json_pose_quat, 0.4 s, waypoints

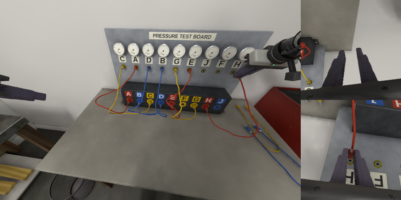R 577 -476 244, 63 -14 -77, 21 98 0, 14. L 442 369 264, 64 -1 -77, 0 100 0, 26. Base. Head -4 42. Camera 153 -6 486, 74 -5 -67, -7 -100 0
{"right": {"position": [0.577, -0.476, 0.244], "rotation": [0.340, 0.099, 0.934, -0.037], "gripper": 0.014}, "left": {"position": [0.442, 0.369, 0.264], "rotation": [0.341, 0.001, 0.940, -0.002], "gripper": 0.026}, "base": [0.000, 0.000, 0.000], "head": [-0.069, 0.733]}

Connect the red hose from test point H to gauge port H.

{"right": {"position": [0.594, -0.478, 0.245], "gripper": 0.000}, "head": [-0.071, 0.733]}
